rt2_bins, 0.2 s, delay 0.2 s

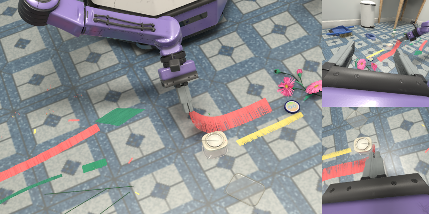R 557 -147 124, 68 -7 -73, -10 -99 0, 1. L 403 337 280, 74 -67 -7, -68 -73 -9, 94. Camera 1320 -457 1244, -57 18 -80, 41 91 -9

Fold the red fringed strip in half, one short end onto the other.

0 129 148 130 128 128 128 255 128 128 128 128 128 128 0
